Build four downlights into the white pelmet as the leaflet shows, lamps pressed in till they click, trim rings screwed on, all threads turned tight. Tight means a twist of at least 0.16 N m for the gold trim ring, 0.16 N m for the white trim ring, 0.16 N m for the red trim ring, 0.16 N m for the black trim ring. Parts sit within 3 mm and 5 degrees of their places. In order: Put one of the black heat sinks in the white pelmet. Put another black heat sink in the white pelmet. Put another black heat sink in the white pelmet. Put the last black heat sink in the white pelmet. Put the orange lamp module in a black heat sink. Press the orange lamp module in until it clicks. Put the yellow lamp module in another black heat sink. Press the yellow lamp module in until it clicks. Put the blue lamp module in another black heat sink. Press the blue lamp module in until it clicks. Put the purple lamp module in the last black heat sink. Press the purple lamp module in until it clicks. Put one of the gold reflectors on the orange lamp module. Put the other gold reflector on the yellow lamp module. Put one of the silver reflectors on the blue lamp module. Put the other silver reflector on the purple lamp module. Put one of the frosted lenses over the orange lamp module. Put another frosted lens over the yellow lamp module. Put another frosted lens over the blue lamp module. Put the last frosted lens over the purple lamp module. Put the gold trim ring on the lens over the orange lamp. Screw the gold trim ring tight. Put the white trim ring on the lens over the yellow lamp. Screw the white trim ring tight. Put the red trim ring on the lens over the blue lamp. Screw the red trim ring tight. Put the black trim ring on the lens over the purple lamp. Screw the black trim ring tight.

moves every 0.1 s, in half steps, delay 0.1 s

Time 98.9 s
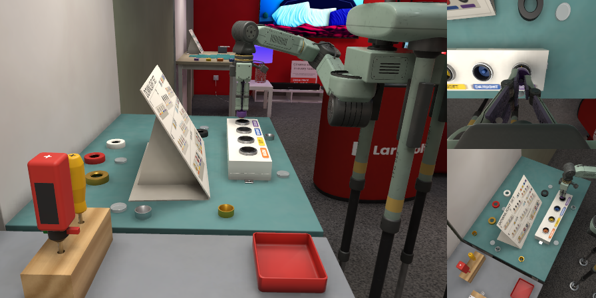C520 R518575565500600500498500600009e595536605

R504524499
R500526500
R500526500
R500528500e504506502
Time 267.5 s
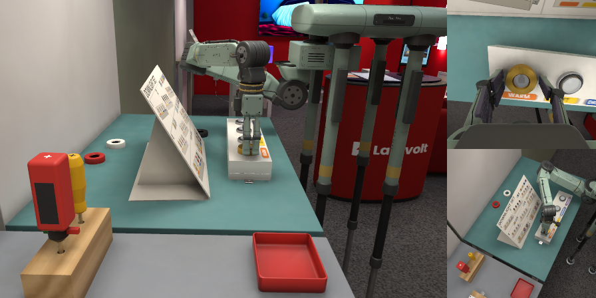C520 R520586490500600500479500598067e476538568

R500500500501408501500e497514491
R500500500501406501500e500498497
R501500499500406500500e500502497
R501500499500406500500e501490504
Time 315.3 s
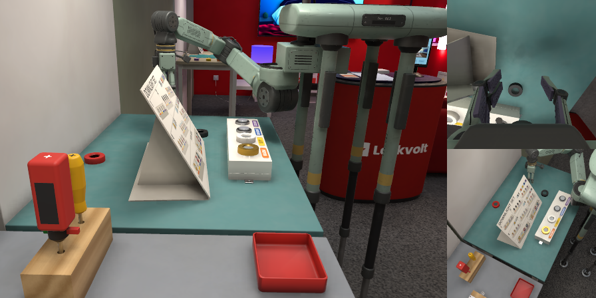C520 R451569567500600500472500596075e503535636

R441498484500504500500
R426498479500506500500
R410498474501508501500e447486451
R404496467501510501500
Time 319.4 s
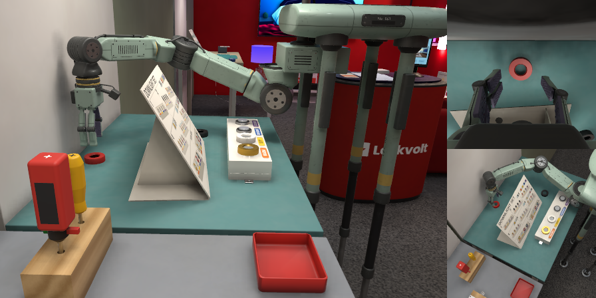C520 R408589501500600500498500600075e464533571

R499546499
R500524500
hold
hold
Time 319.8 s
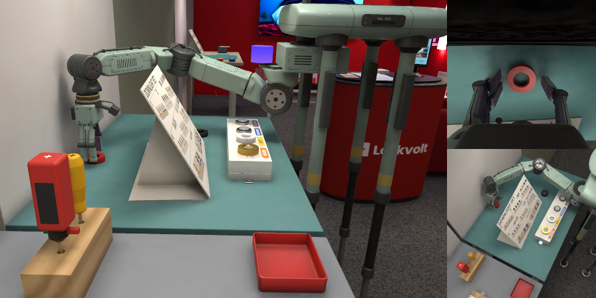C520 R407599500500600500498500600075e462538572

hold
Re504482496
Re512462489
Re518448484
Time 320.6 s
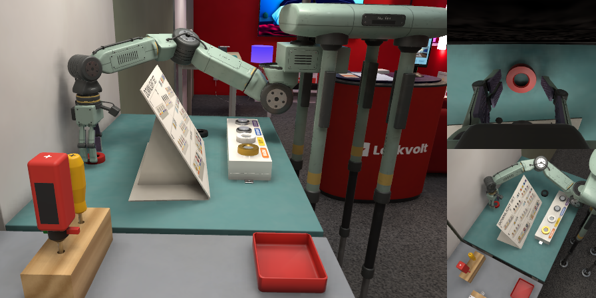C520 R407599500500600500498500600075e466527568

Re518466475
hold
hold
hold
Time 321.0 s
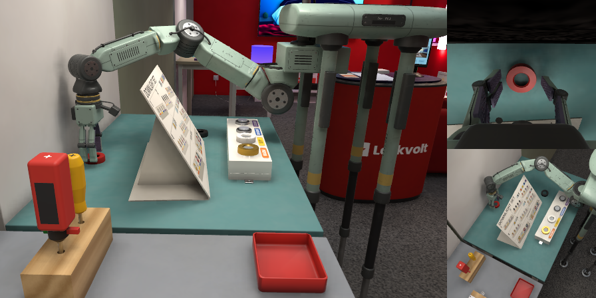C520 R407599500500600500498500600075e470520563

R500506503
R500510503
hold
hold
hold
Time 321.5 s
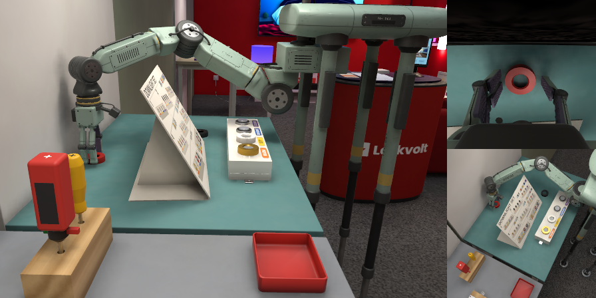C520 R407600501500600500498500600075e469521563

R500500497500498500478e494510505
Re494514508
R500502500500500500500
hold
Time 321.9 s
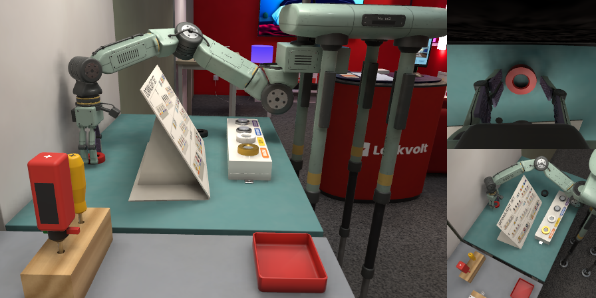C520 R407600500500600500497500600069e469522564

hold
hold
hold
R500500500500500500492
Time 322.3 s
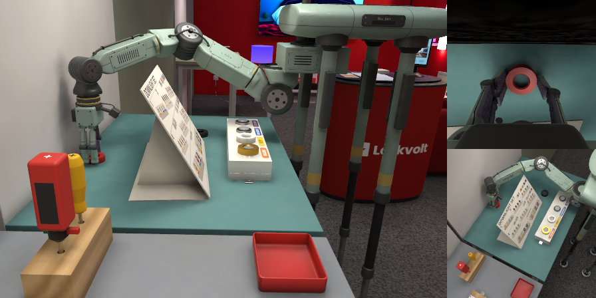C520 R407600500500600500497500600058e469522565

hold
hold
R501482499e498502507
R503460500500498500500e499502514
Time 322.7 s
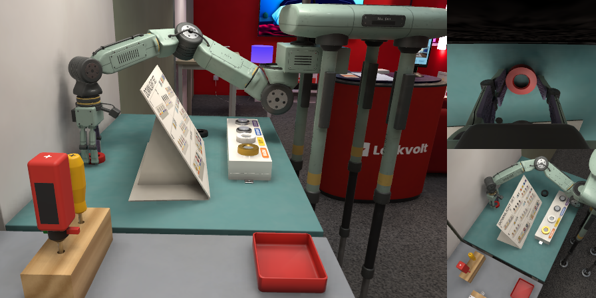C520 R407600500500600500497500600058e469522564

R508438506500490503500e503496527
R514424512500482506500e507492537
R521406516498476507500e508492547
R526394519498472507500e507498548
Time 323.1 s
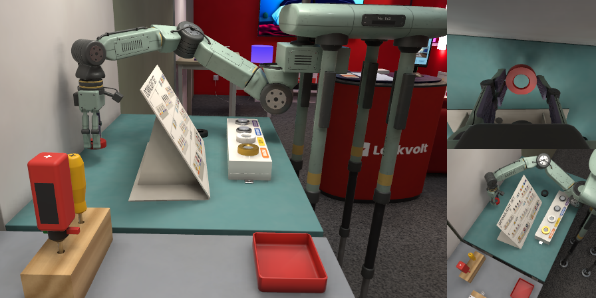C520 R409586502497600499489500599058e469522570

R528390521498468507500e505504547
R530390521500468508500e503508541
R532392522500468511500e501512540
R536396521499468514500e503516538
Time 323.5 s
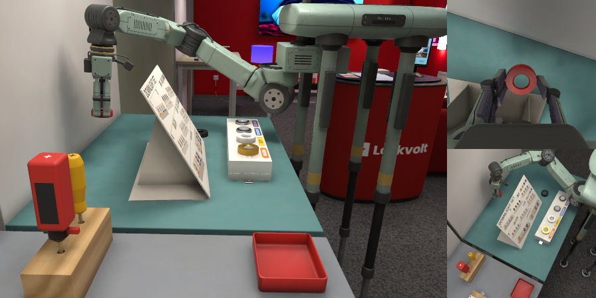C520 R415563506490599497467500595058e471522580

R540398523498470518500e509504536
R544396521498470521500e523484539
R547398522496470523500e534468542
R547406519495472524500e537468542
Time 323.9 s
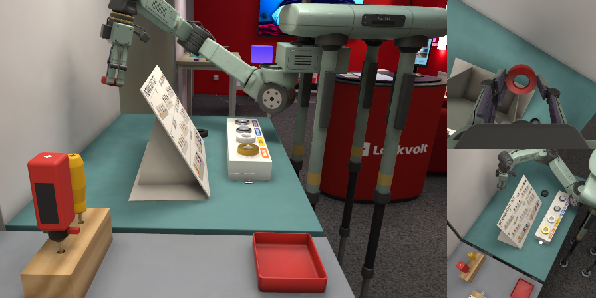C520 R423542511478597491448496585058e473522588

R542420516496476523500e534474537
R533438513497482517500e526482528
R524458508497488511500
R514476506498492507500
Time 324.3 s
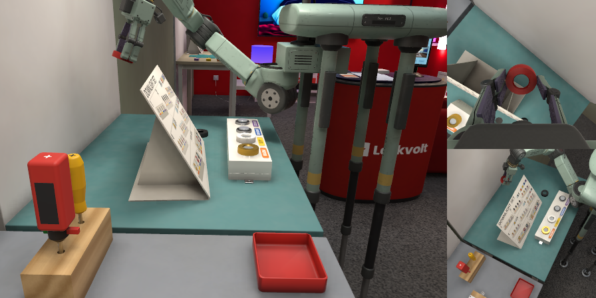C520 R432526514465592484436490576058e480516596

R506490503
hold
hold
hold
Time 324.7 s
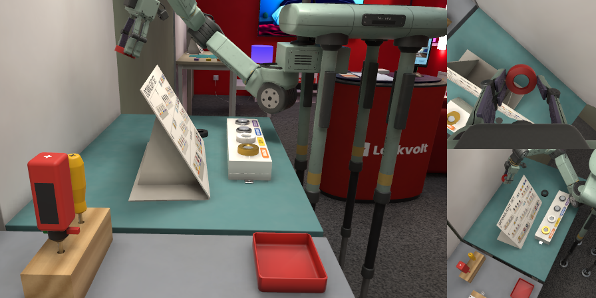C520 R433524515464592482435489575058e481515598

B499500500
B491500500
B477500500
B461499500
B449499500
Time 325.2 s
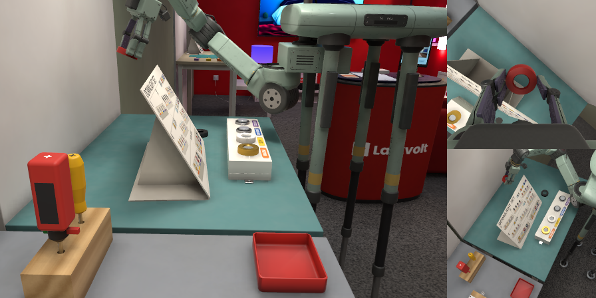C520 R436525515464592482435489575058e485516598

B442500500
B441500501
B445500501
B455499500
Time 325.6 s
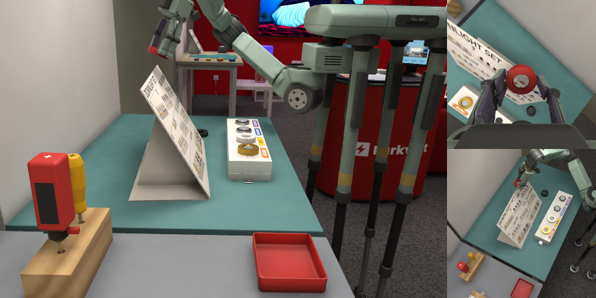C520 R459524515464592482435489575058e507515598

B471500500
B487500500
hold
hold
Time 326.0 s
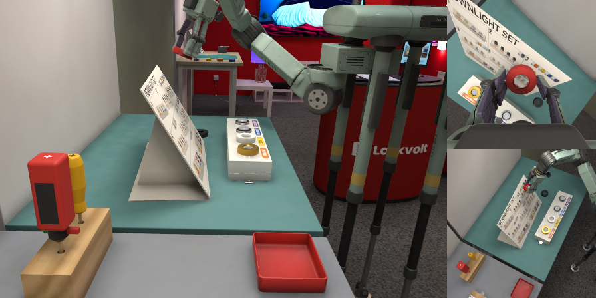C520 R473524515464591482435488575058e521515599

hold
hold
hold
hold
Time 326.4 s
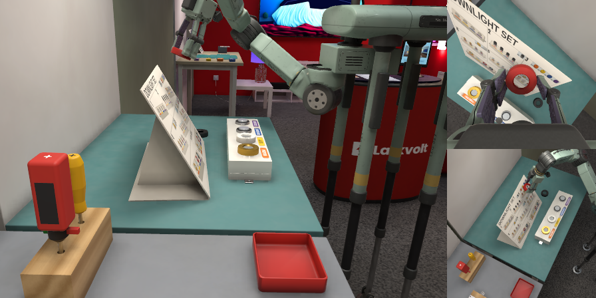C520 R472524515464592482435489575058e521515599

R510512505501496499500
R522526509504490496500
R536542516507482493500
R546554517509478492500
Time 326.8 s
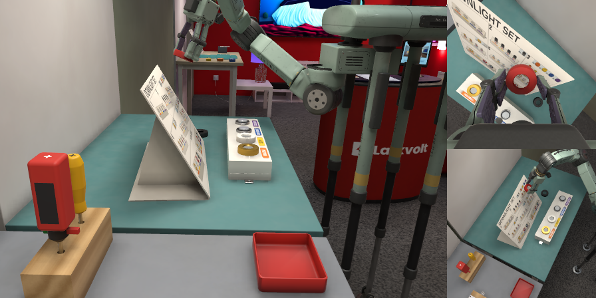C520 R475527516465592482432488572058e521517600

R554564520510474490500e497534535
R561572525513472488500e499538537
R566578526513470485500e497542535
R566576526513470485500e496544531
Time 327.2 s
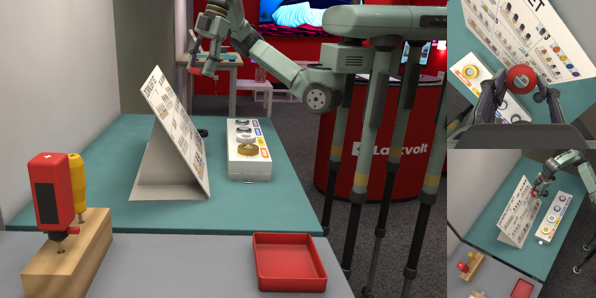C520 R486540521474595484420488558058e520524608

R566576526513470488500e496544528
R568578527513468488500e500542530
R564576525512470486500e517516530
R566578526513470485500e519512529
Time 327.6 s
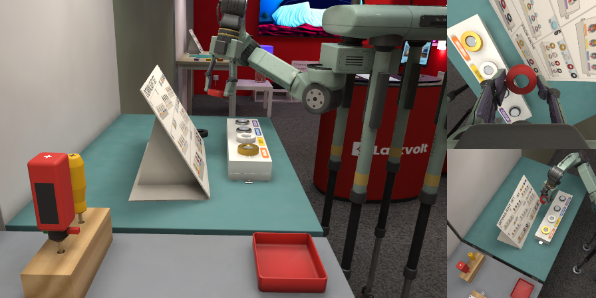C520 R499556526485598488408490538058e520533614

R567576528515470486500e509524524
R564572525513470488500e508522523
R553564522512474489500e516502520
R540546517507480490500e515498516
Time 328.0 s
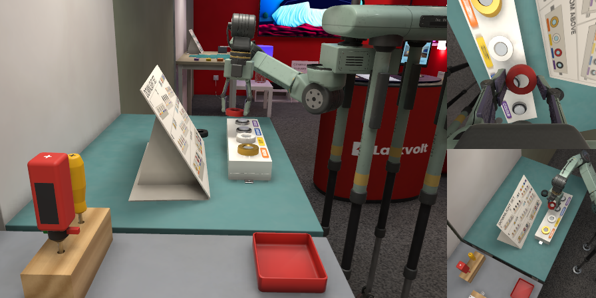C520 R513572532495600496402496517058e523537620

R526528511505488493500
R513516505503494497500
R504506502
hold
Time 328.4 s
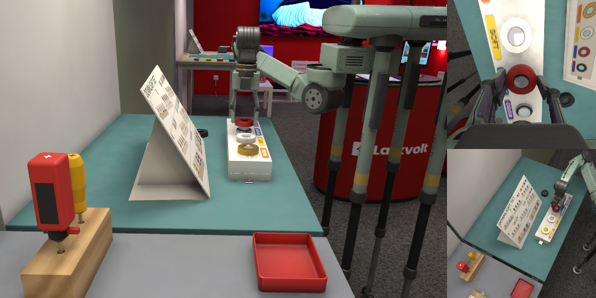C520 R519579534500600500400500507058e525537622

R500500500
hold
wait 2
R501504513
R501508524
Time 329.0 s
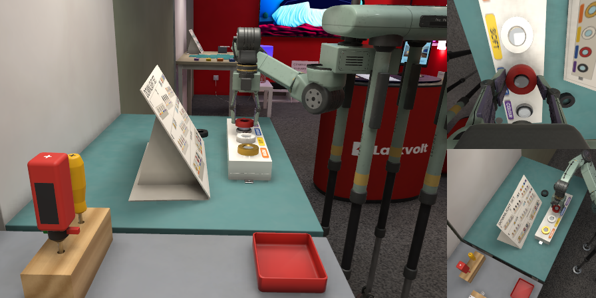C520 R519579534500600500400500507058e524538622

R500514530
R501518524
R501520516
R500516506
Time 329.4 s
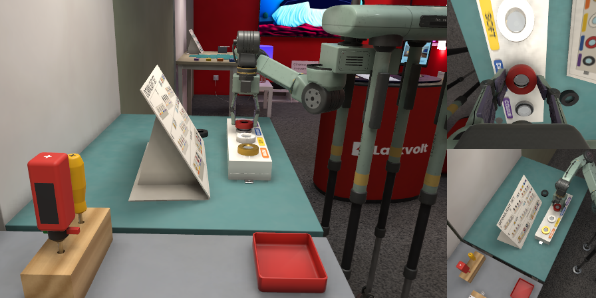C520 R519582540500600500400500507058e527541627

R500512500
R500508500
hold
hold
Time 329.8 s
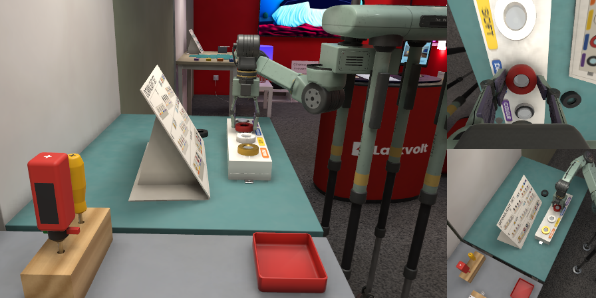C520 R519584540500600500400500507058e528543628

R499500501500542500500e518470505
R500502503500586500500
R500502503500608500500
R500502503500610500500e530456505
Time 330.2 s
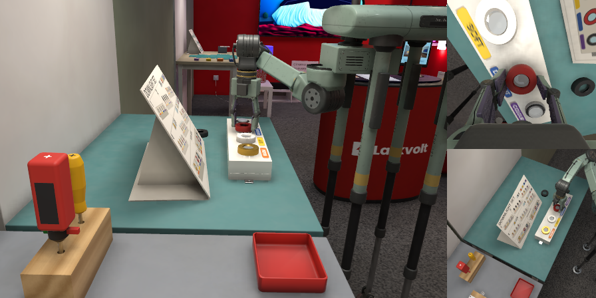C520 R519584540500600500410500544058e531538628

R501502501500610500500e517476503
R503502503500612500500e507494502
R503502503500608500500e503500503
R503502503500608500500e503500503
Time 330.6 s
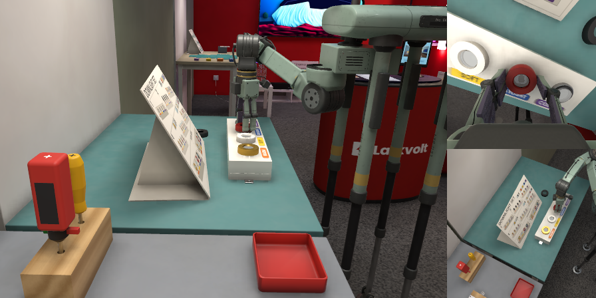C520 R519584540500600500466500594058e535532629

R504502502500610500500e501500501
R504502502499610499500e504500502
R504502502499610499500e503500500
R506502500499612499500e501502501
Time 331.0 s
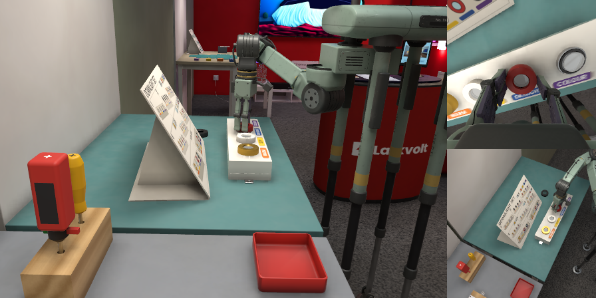C520 R519584540500600500542500591058e535531629

R506502500499610499500e508490500
R504502499500604500500e506490500
R504502499500568500500
R504500499499528499500
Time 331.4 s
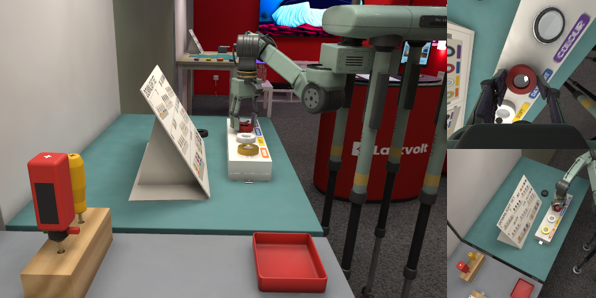C520 R519585540500600500592500539058e536530629

R504500499499506499500
hold
R500500500500500500500
hold
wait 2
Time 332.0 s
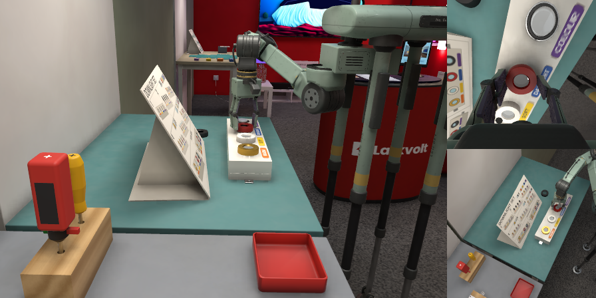C520 R519585540500600500594500534058e536529629

R501500499500494500510
R504500499500482500509
R504500499499446499500
R501500499499408499500
R499502499500388500500
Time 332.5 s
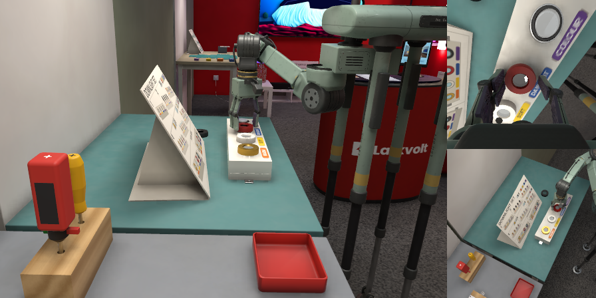C520 R520584540500600500587500549067e534532629

R497502500500388500500e475540493
R500500500500384500500e490516498
R500500500500384500500e500498500
R500500500500386500500e503492500
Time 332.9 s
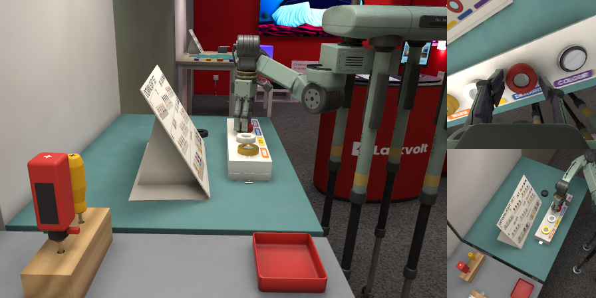C520 R520585540500600500525500597067e529542628

R500500500500388500500e499502499
R500498500499386501500e499504499
R499500499499384501500e500498497
R497500500500384500500e504490502
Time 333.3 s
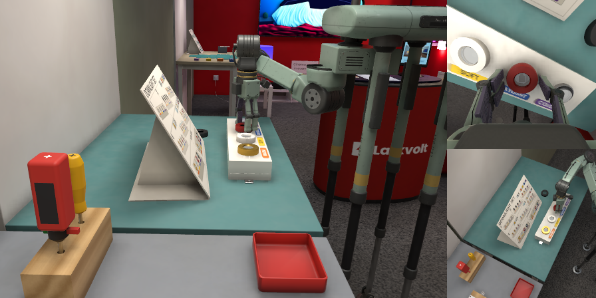C520 R520585540500600500446501584067e528542628

R499500501500386500500e499502499
R500500500500386500500e499500499
R500500500500386500500e500498500
R500500500500386500500e500498500
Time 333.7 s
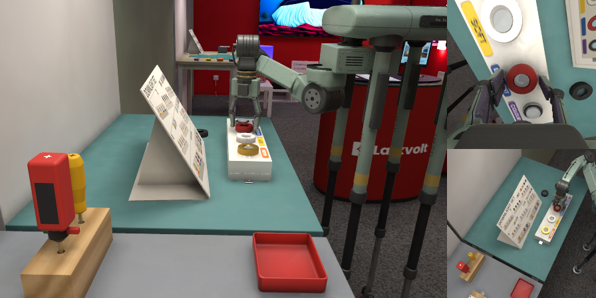C520 R519584540501600500401501517067e529542628

R500500500499384501500e501502501
R499500499499384501500e500500500
R500500500500388500500e499500499
R500500500500384500500e499500499
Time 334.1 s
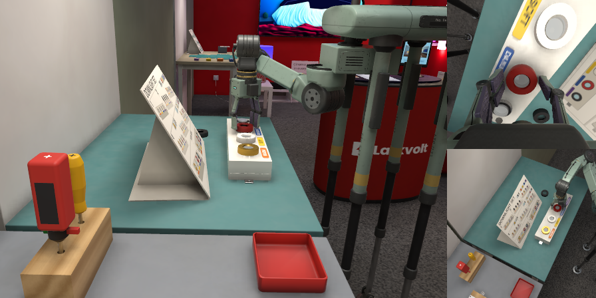C520 R519585540500600500420500440067e529542628

R500500500500384500500e504494502
R500500500500384500500e500502503
R500500500500384500500e497504500
R500500500500384500500e501498501
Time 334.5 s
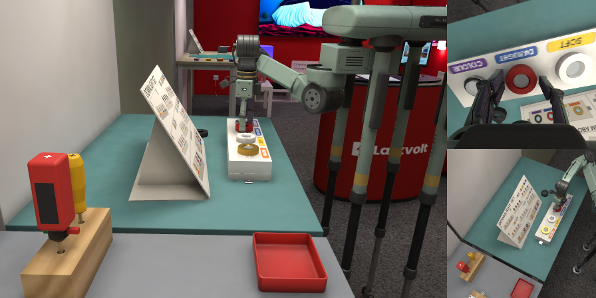C520 R519584540500600500490500400067e529541628

R500500500500386500500e497504500
R500500500500386500500e496506498
R500500500500394500486e487524498
R500500500500420500500
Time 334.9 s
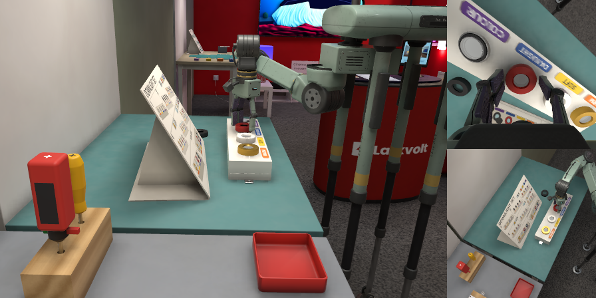C520 R519584540500600500566500425067e528542628

R500500500500452500500e486524494
R500500500500478500500
hold
R500500500500500500492
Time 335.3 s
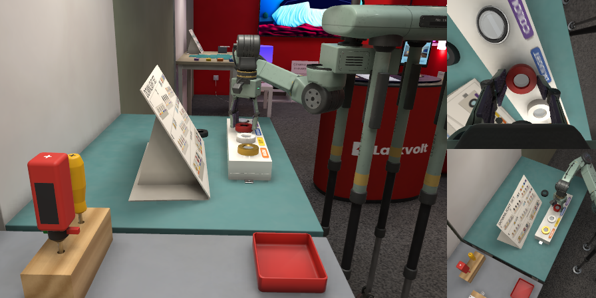C520 R519584540500600500590500457059e525547627

hold
R500500500500508500500
R500502500500546500500e515474508
R500502500500588500500
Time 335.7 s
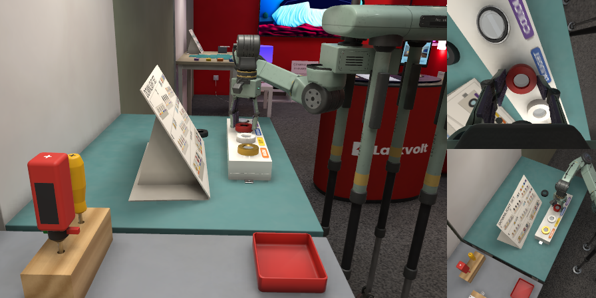C520 R519584540500600500590500457058e525547627

R500502500500612500500e539434510
R500502500500616500500
R500502500500616500500e531450504
R500502500500614500500e515476502
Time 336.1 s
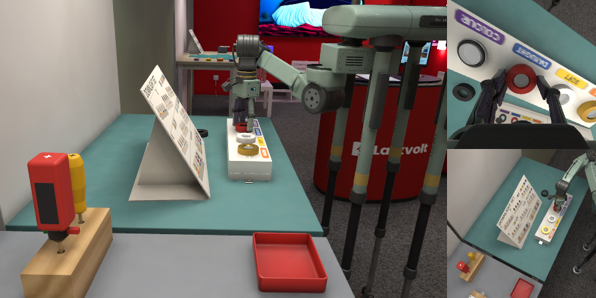C520 R519584540500600500539500408058e532535629

R501502499500618500500e506492500
R501502499500616500500e497504500
R501502499500618500500e496508501
R501502499500616500500e503496500
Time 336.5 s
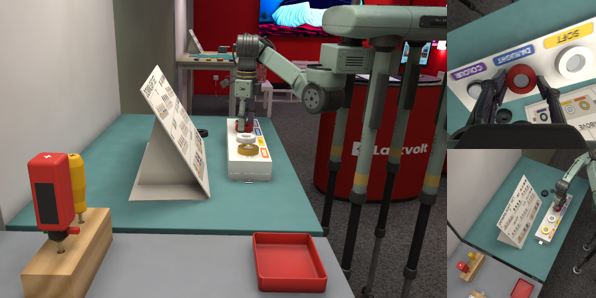C520 R519585540500600500459500409058e534532629

R501502499500616500500e503494500
R501502499500618500500e500498500
R501502499500614500500e500500500
R501502499500614500500e500500500
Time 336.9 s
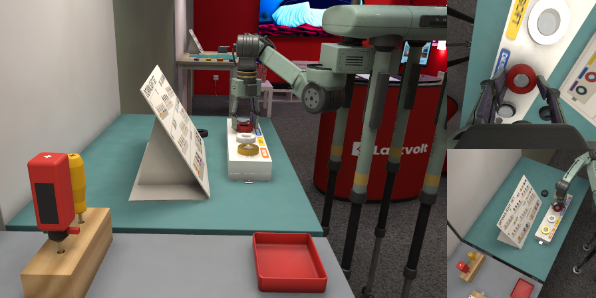C520 R519585540500600500405500469058e534532629

R501502499500616500500e497504500
R501502499500614500500e496508501
R501502499500614500500e499504501
R501502499500616500500e500500500
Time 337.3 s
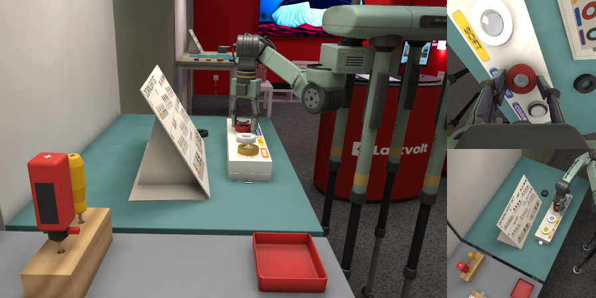C520 R519585540500600500413500549058e534532629

R501502499500616500500e496506501
R501502499500618500500e503494500
R501502499500616500500e504492499
R501502499500616500500e500500500
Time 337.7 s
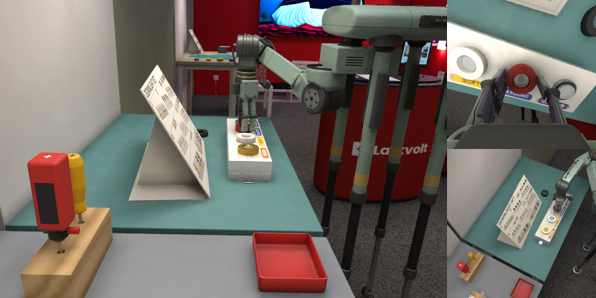C520 R519585540500600500477500597058e535532629

R501502499500614500500e494508500
R501502499500614500500e497502500
R500502497500616500500e500498500
R500502497500610500500
